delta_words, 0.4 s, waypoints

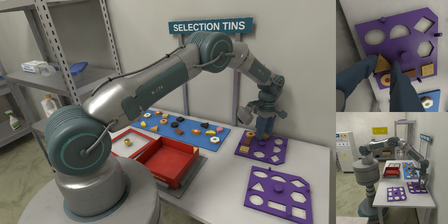R 350 579 758, -8 100 -4, -87 -9 -48, 37. Base. Camera 611, -5 48 88, 99 11 0

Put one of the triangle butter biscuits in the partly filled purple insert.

R down 9 tipaway 0 close 3 B500500500
